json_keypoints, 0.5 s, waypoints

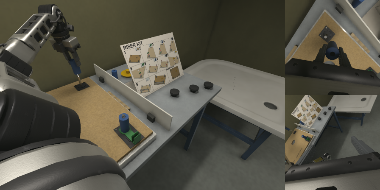R 296 -258 1137, 52 62 -58, 63 -74 -22, 110. L 227 740 963, 13 7 -99, 52 -85 1, 35. Base. Head 50 38. Camera 95 66 1233, 51 60 -62, 77 -64 0
{"right": {"points": [233.7, -333.1, 1206.7, 255.1, -210.3, 1151.2, 337.6, -306.5, 1122.3]}, "left": {"points": [212.1, 731.9, 1082.1, 241.8, 716.3, 963.7, 212.9, 763.4, 963.1]}, "base": [0.0, 0.0, 0.000], "head": [0.872, 0.664]}

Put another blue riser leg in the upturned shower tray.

{"right": {"points": [233.8, -333.3, 1206.7, 255.2, -210.4, 1151.2, 337.7, -306.7, 1122.3]}, "left": {"points": [192.2, 753.8, 1083.3, 218.8, 743.9, 964.5, 194.1, 781.9, 964.4]}, "base": [-0.2, 0.0, 0.000]}
